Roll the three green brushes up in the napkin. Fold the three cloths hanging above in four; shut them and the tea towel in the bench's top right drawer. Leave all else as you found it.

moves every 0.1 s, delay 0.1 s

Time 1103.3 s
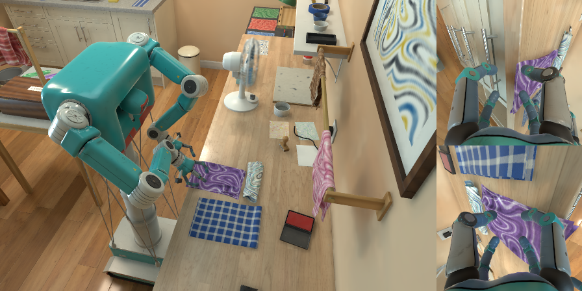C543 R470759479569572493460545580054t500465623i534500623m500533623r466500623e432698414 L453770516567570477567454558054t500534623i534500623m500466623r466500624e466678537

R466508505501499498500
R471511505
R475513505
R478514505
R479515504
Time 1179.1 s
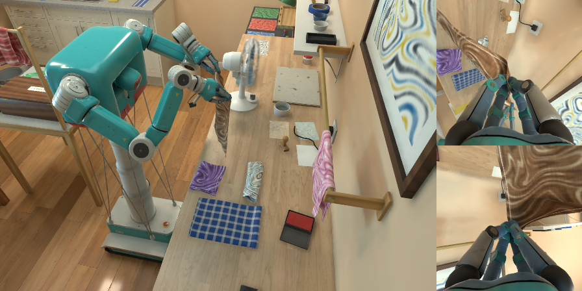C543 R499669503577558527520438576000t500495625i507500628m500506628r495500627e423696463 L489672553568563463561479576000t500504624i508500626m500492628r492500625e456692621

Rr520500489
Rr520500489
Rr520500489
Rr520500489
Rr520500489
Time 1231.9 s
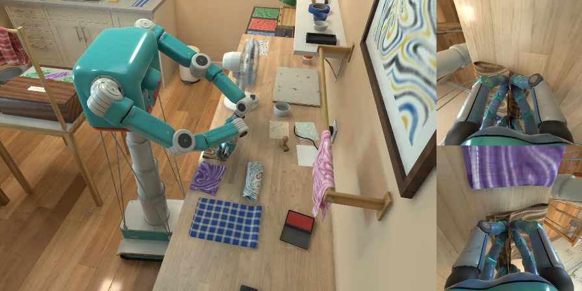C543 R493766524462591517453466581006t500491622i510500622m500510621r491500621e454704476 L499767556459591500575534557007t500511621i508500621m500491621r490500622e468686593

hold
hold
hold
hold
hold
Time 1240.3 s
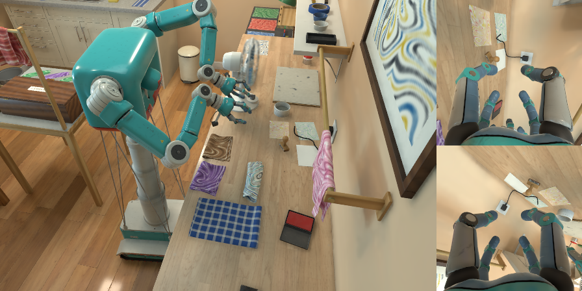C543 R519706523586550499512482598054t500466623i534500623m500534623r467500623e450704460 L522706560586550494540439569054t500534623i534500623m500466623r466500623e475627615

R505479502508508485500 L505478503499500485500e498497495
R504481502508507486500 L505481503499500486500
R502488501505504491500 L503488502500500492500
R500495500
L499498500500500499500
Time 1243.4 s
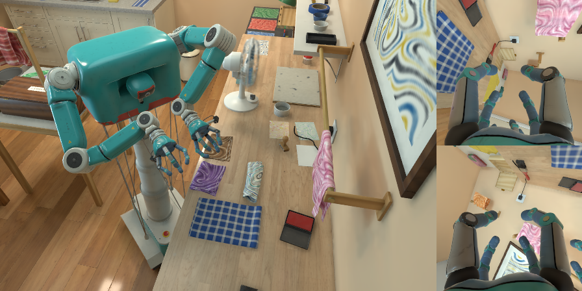C543 R452698436554531422584468544054t500466623i534500623m500534623r467500623e363706454 L483697458554531421571433522054t500534623i534500623m500466623r466500623e493626533

B502459428
R500499500 B501457433
B501454438
B500451439
B500448441
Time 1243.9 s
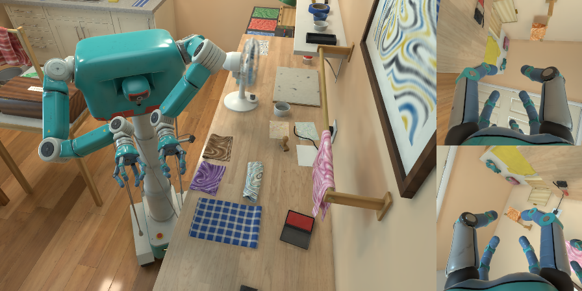C543 R414698422526531409593468515054t500466623i534500623m500534623r467500623e336706468 L450697433526531408574433499054t500534623i534500623m500466623r466500623e483626501

B500446446
B499443450
B499441455
B499438461
B498436464
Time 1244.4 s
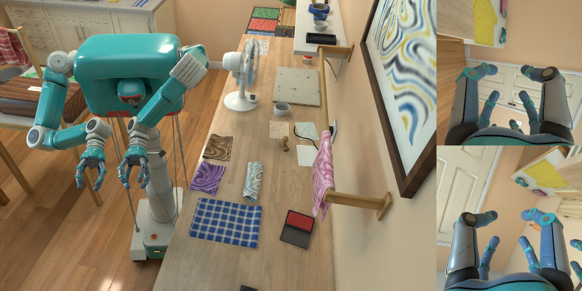C543 R381698419501531405594468491054t500466623i534500623m500534623r467500623e316706484 L419697420501531405571433479054t500534623i534500623m500466623r466500623e467626476

B497434467
B497432472
B498430479
B497428485
R500499499500499500500 B496427489
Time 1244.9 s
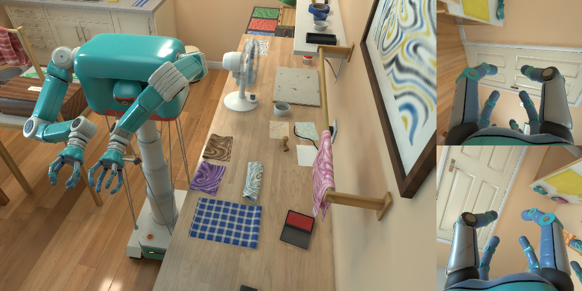C543 R359698421484531406591468474054t500466623i534500623m500534623r467500623e306706498 L396697415484531406566433467054t500534623i534500623m500466623r466500623e453626462

L502498501 B495426488
B495426483
B495426482
B496425483
B499425486
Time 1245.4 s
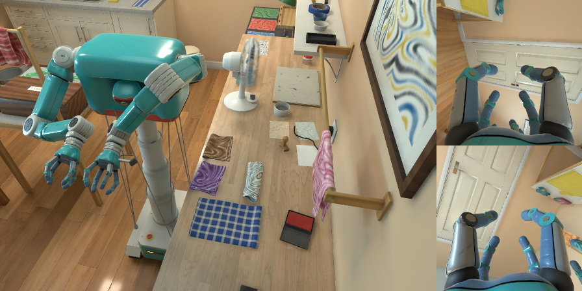C543 R356698422483531407590468472054t500466623i534500623m500534623r467500623e305706501 L393697415482531407566433465054t500534623i534500623m500466623r466500623e451626460

B506424497
B515423519
R502500497 L502500498 B522423522
B529424522
B537425522
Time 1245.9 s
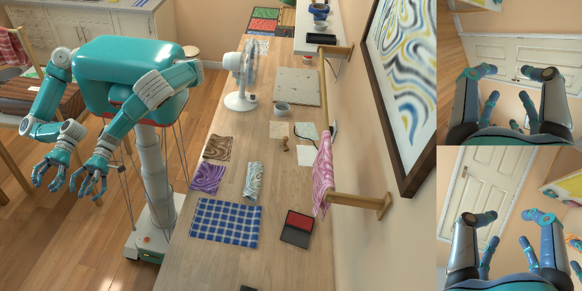C543 R347698417477531408589468467054t500466623i534500623m500534623r467500623e301706501 L384698408476531408563433461054t500534623i534500623m500466623r466500623e444626450

B546425523
B553426523
B559427523
B564428523
B569430523
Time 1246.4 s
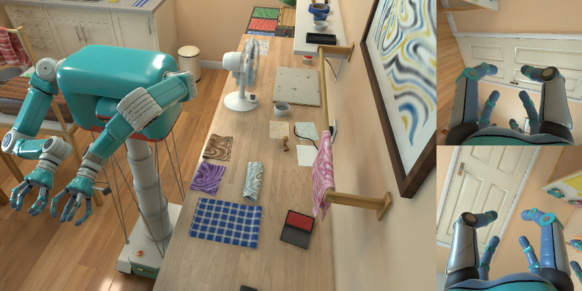C543 R341698392477531408589468467054t500466623i534500623m500534623r467500623e295706477 L377697383476531408563433461054t500534623i534500623m500466623r466500623e438626427

L500499500 B572431523
B574432523
B576433523
B576435523
B575436523
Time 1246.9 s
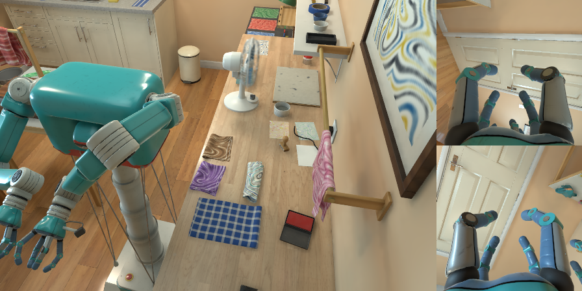C543 R332698356477531408589468467054t500466623i534500623m500534623r467500623e286706441 L368698347476531408563433461054t500534623i534500623m500466623r466500623e429626391

R501498502 B574437523
B571438523
B568439523
B564440523
B558441523
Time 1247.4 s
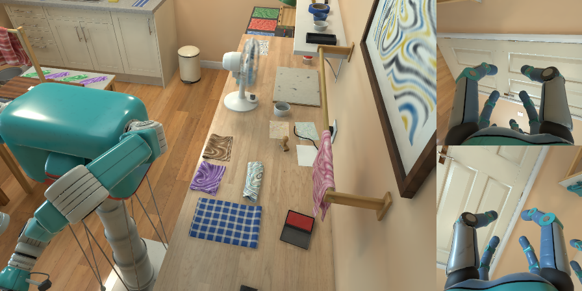C543 R323698320477531408589468467054t500466623i534500623m500534623r467500623e277706405 L359698311476531408563433461054t500534623i534500623m500466623r466500623e420626355

B553442523
B547443523
B539443523
L501498502 B532443523
B524444524
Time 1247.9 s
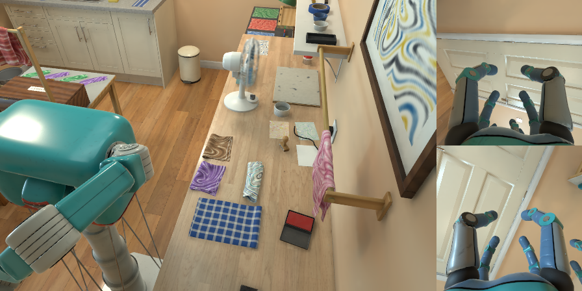C543 R317698297477531408589468467054t500466623i534500623m500534623r467500623e271706381 L353698288476531408563433461054t500534623i534500623m500466623r466500623e414626330

B516444524
hold
R501498502 B504444527
L503498502500499500500 B501445518
B501448504
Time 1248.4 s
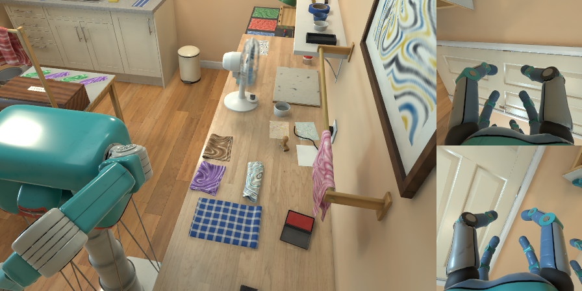C543 R324698290483531406591468473054t500466623i534500623m500534623r467500623e272706369 L361697283482531407566433465054t500534623i534500623m500466623r466500623e418626327

L497499501 B501448514
L498499500 B501447531
B500448536
B500450535
R499499501 B500452543
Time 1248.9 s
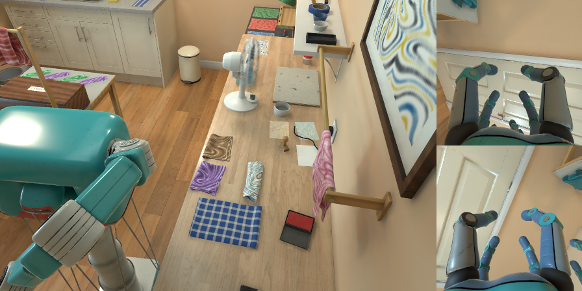C543 R335697287491531405593468481054t500466623i534500623m500534623r467500623e275706362 L372697284491531405569433471054t500534623i534500623m500466623r466500623e423626332

L498499500 B499452558
L503499500 B498454566
B496457558
B495460555
R497499500 B495462565
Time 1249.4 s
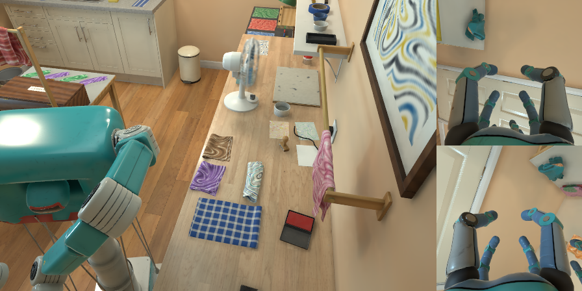C543 R362698284512531406595468501054t500466623i534500623m500534623r467500623e287706346 L399698289511531406573433487054t500534623i534500623m500466623r466500623e438626346

R501499500 B496465568
B496467572
L501499501 B496470578
R499498501 B496473578
L499498501 B496477578
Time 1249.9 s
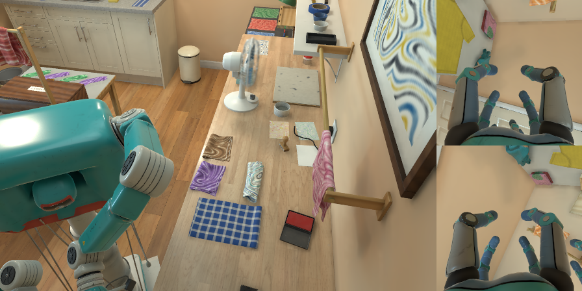C543 R396698290537531412591468527054t500466623i534500623m500534623r467500623e307706329 L430698305537531412574433507054t500534623i534500623m500466623r466500623e453626370

R501499500 B497480583
B498482584
L500499500 B499485586
B500488586
B501491585
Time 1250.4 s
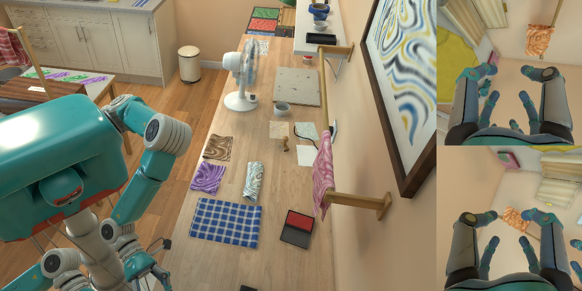C543 R430698306561531427579468552054t500466623i534500623m500534623r467500623e334706317 L459697330561531427568433529054t500534623i534500623m500466623r466500623e461626399

B501494585
R500499501 B501496583
L499498501 B502500577
B503502572
B503505570
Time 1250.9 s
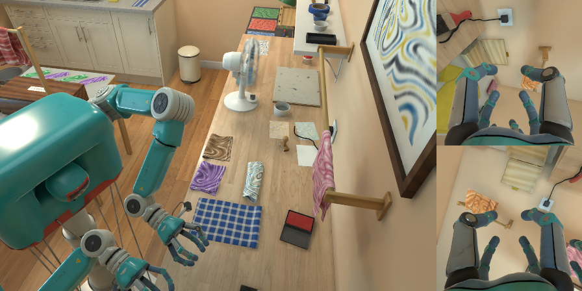C543 R459698330580531448560468573054t500466623i534500623m500534623r467500623e364706313 L479697362580531448557433548054t500534623i534500623m500466623r466500623e461626429

B503506567
B503509562
B503511554
B502513548
B501515541
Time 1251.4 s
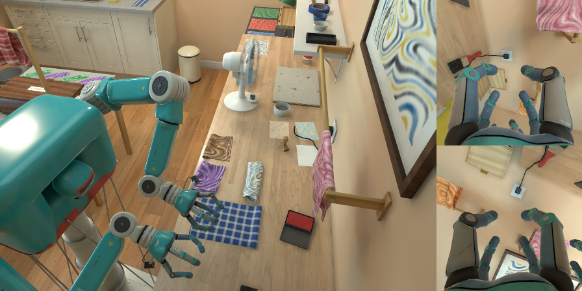C543 R478698354590531468541468585054t500466623i534500623m500534623r467500623e390706315 L490697390590531468544433560054t500534623i534500623m500466623r466500623e456626451

B500517536
B499518530
R498498499 B499519526
B499521521
L498498500 B498522515
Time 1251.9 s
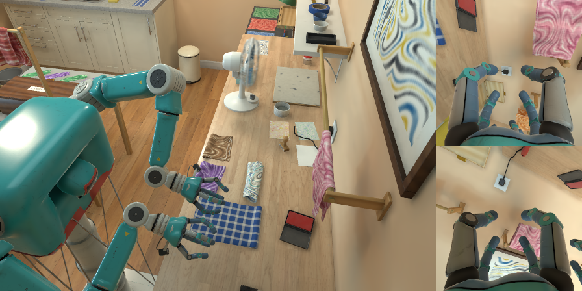C543 R485698367593531480531468589054t500466623i534500623m500534623r467500623e404706318 L493698404593531479537433565054t500534623i534500623m500466623r466500623e452626462

hold
L498498499
hold
hold
hold
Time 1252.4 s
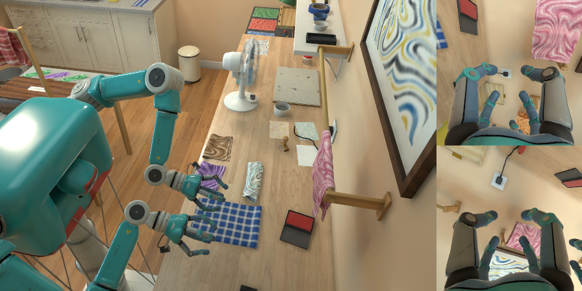C543 R486698369593531481529468590054t500466623i534500623m500534623r467500623e406706319 L493697406593531481536433565054t500534623i534500623m500466623r466500623e450626464

hold
hold
hold
R501499501500500499500t500501500i499500500m500499500r501500500 L501499502500500499500t500499500i499500500m500501500r501500500 B500500500
R506498504502500494500t500503499i496500499m500496499r504500499 L507498508499500494500
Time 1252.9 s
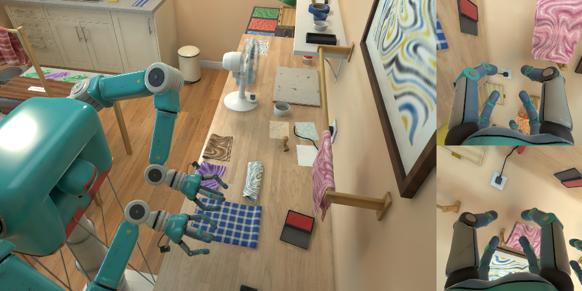C543 R486698369593531481529468590054t500466623i534500623m500534623r467500623e406706319 L493697406593531481536433565054t500533623i534500623m500466623r466500623e450626464

R512497508505501488500t500507498i490500497m500490497r510500497 L514498516498500489500
R516498509506501485500t500502499i497500499m500497499r503500499 L517498520497500487500
R516497511506501485500t500499501i502500501m500502501r498500501 L518497521497500487500
R515497510506501485500 L519497520497500487500e507516513
R515497510506501485500t500498501 L519497519498500486500e508520516
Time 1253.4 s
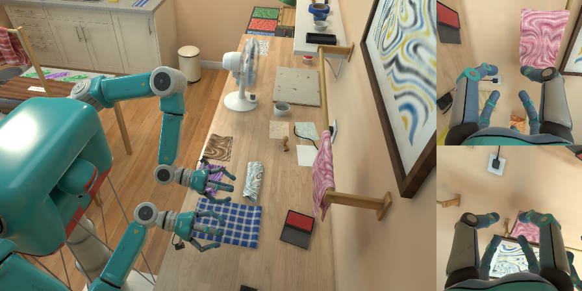C543 R493696374598511481522454586047t500469623i530500622m500530623r470500622e406708323 L502696415597511480522430568052t500533623i533500623m500467623r467500623e452630468

R516498509506501485500 L518498520498500486500e509525521
R515498510505501485500t500501500i499500500m500498500r501500500 L517498520497500487500e508526522
R514498511504499485500t500501500i499500500m500499500r501500500 L517498521497500487500e506526522
R514497511503498485500 L516498520497500486500e504524519
R514498510503498486500 L516499520498500486500e503526517
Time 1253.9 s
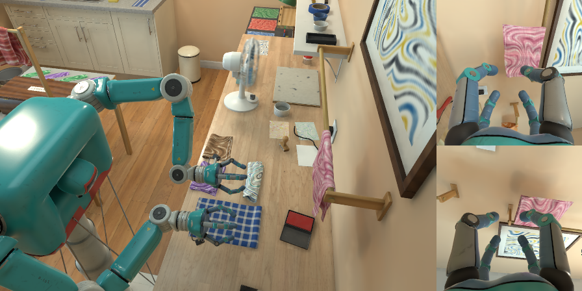C543 R502695379597486481507441581047t500469623i531500623m500530623r470500623e407710331 L512696425597486480504430571052t500533623i533500623m500467623r467500623e456643478

R514498510503498486500 L516499521498500487500e502526518
R513498511503498486500 L516499522497500487500e501525519
R513498512503498486500 L515498521497500487500
R513498511503499486500 L515498520497500486500
R512498509503499487500 L514499518498500487500e497528515
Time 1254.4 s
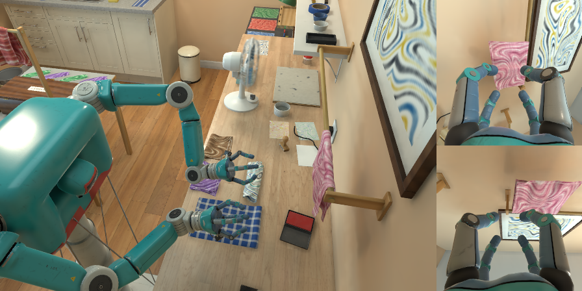C543 R510694384591462482489438577047t500469623i531500623m500530623r470500623e411707341 L521695436591462482488435575052t500533623i533500623m500467623r467500623e457655487

R507498506502498491500 L509499512499500492500
R502498503
R499498500500500500500
hold
L499499501
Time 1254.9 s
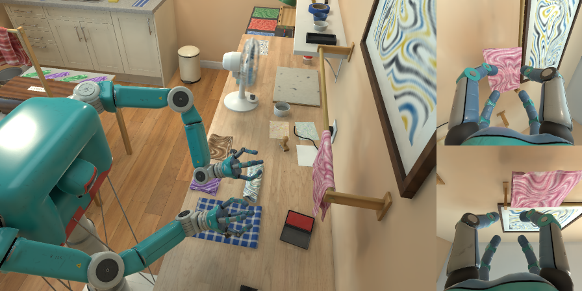C543 R513694386586453483481438576047t500469623i531500623m500530623r470500623e414703349 L524695440586453482481437576052t500533623i533500623m500467623r467500623e456663491

R499499501
hold
L498498500
L497498501
R499498502 L498498502
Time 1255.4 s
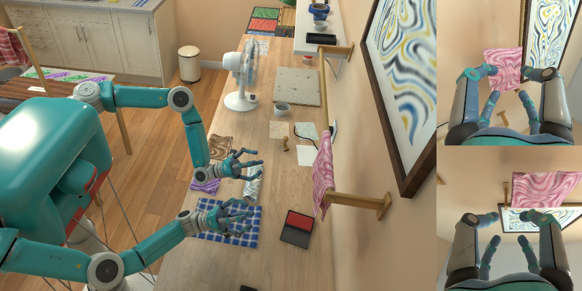C543 R513694386587453482482438576047t500469623i531500623m500530623r470500623e414703349 L524695440586453482482437576052t500533623i533500623m500467623r467500623e456663491

hold
hold
hold
hold
L499498500
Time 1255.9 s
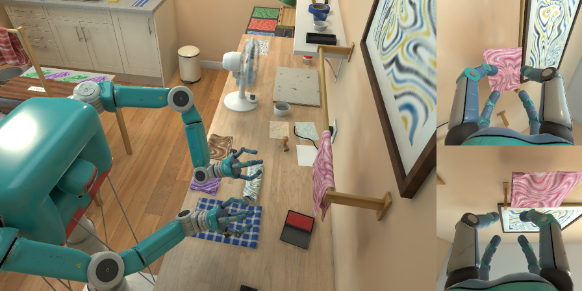C543 R513694387587453482482438576047t500469623i531500623m500530623r470500623e414703350 L524695441586453482482437576052t500533623i533500623m500467623r467500623e456663491

Re500505497 Le500501501
Re501508496 Le500501502
Re501509495 L498498500e500502503
R499497500e501509495 Le500502504
Re502512495 Le500503504
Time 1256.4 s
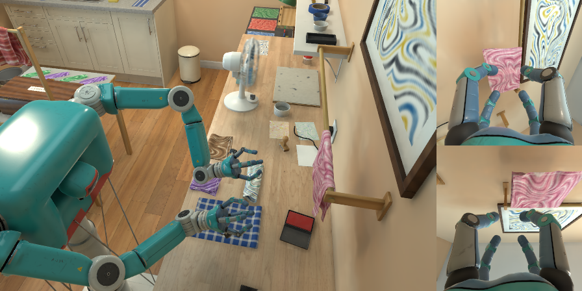C543 R513694387587453483482438576047t500469623i531500623m500530623r470500623e414705348 L524695440587453482482437576052t500533623i533500623m500467623r467500623e456663492

Re502513495 L499497501e500503504
Re502514495 Le500503504
R499497500e503515495 Le499504505
Re503516495 Le499505505
Re504516495 Le499505505
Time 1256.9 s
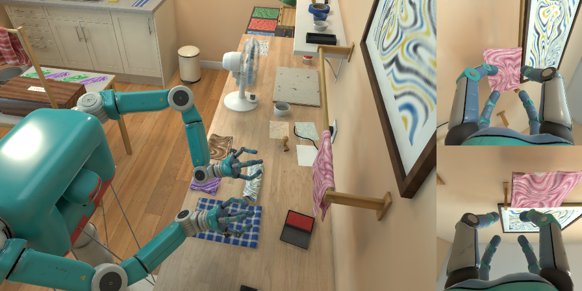C543 R513694387587453482482438576047t500469623i531500623m500530623r470500623e415712346 L524695441587453482482437576052t500533623i533500623m500467623r467500623e456665494

Re504516495 Le498506505
R499498500e504516496 Le498506505
Re504516497 Le498507506
Re504515497 Le497507505
Re504515497 Le497507505
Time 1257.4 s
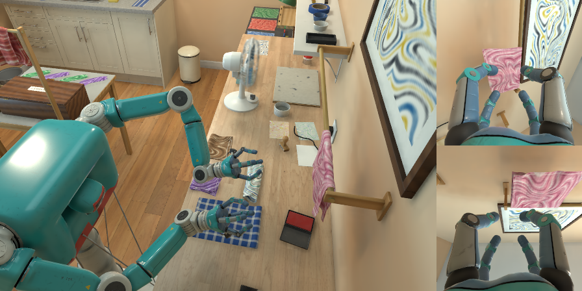C543 R513694387587453482482438576047t500469623i531500623m500530623r470500623e418721343 L524695441587453482482437576052t500533623i533500623m500467623r467500623e455668497

Re504515498 Le497507505
Re504514498 Le497507505
R499498500e504514498 Le497507505
Re504514499 L498499500e497508504
R499499500e504513499 Le497507504
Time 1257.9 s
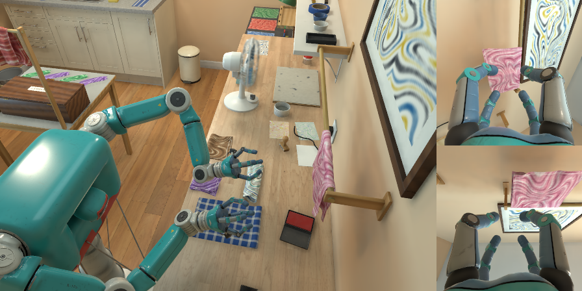C543 R513694387587453483482438576047t500469623i531500623m500530623r470500623e420729342 L524695441587453482482437576052t500533623i533500623m500467623r467500623e453671500

Re504511499 Le497507503
Re504509499 L499498500499500500500e497506503
Re503507499 Le498505502
R499499500 L499499500
Re501504500 Le499504502
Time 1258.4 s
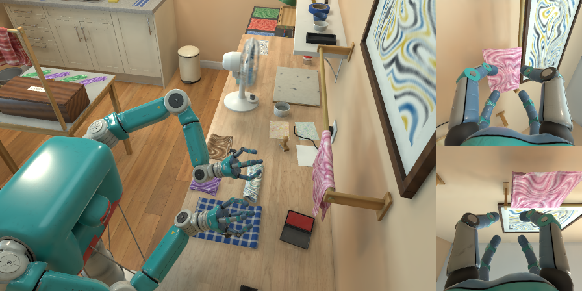C543 R513694387587453483482438576047t500469623i531500623m500530623r470500623e422734342 L524694441587453483482438576052t500533623i533500623m500467623r467500623e452675502

hold
R499500500
hold
hold
hold
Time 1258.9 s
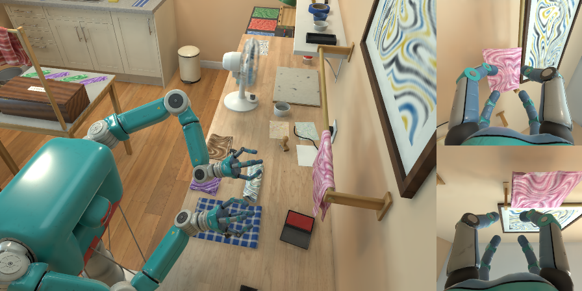C543 R513694386587453483481438576047t500469623i531500623m500530623r470500623e422735342 L524694441587453483482438576052t500533623i533500623m500467623r467500623e451675502

hold
B507500500
B522500501
B536500501
B545500501
